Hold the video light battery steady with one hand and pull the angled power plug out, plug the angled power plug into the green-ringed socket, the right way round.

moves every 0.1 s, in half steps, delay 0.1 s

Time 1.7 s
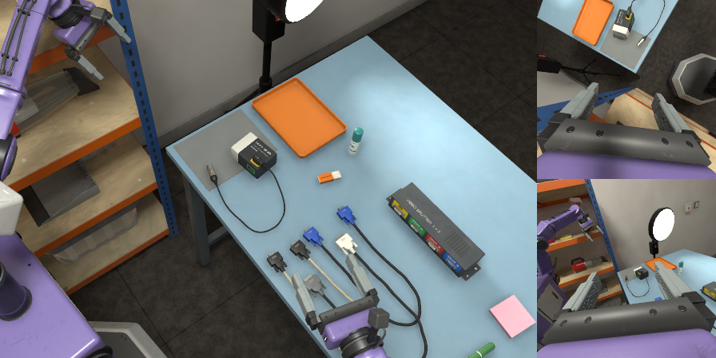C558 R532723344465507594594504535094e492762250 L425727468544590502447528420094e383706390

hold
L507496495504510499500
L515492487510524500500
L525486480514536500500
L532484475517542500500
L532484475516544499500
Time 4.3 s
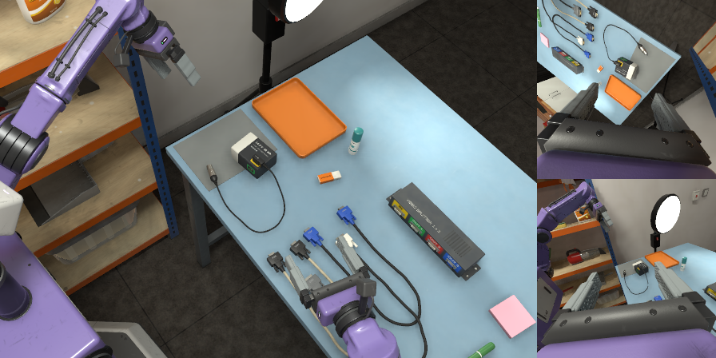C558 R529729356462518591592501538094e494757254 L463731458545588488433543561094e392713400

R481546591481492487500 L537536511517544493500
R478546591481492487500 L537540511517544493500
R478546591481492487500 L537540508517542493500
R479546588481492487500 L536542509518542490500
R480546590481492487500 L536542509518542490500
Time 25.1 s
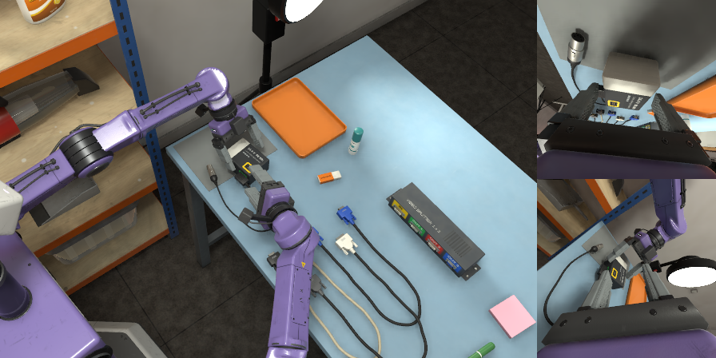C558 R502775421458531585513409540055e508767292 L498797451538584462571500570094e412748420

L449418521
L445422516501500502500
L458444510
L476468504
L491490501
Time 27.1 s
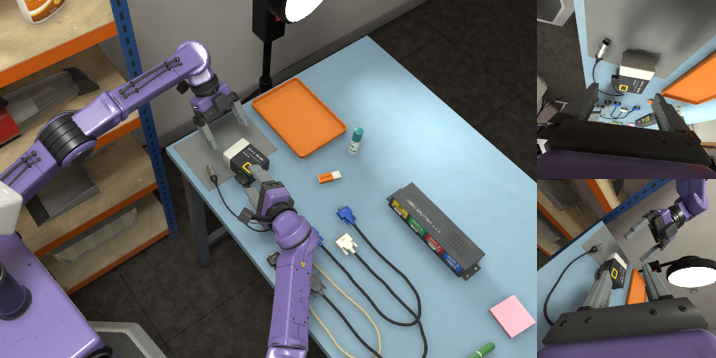C558 R502775421458531585513409540055e508767292 L488782456537585462571500570094e406736419

done
